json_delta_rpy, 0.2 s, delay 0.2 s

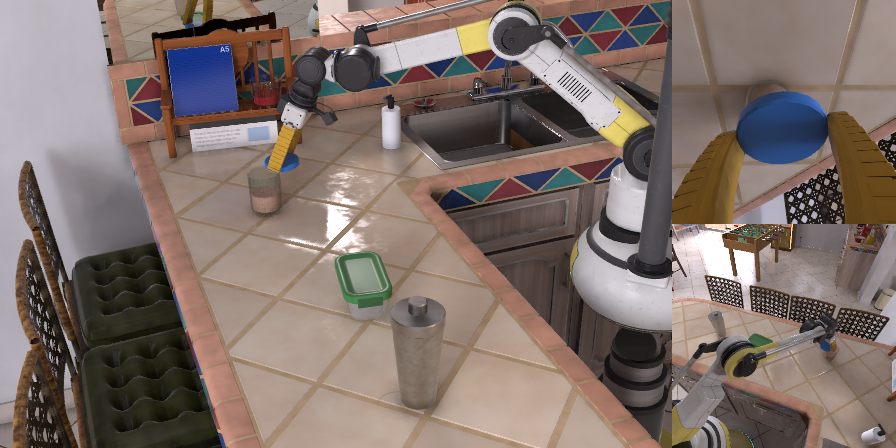R 837 171 146, 37 9 -92, -22 98 1, 78. Camera -186 1740 1001, 43 -76 -48, -88 -46 -5

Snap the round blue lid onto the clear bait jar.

{"arm": {"position": {"x": 17.1, "y": -2.4, "z": 0.1}, "grip": 0.62}}
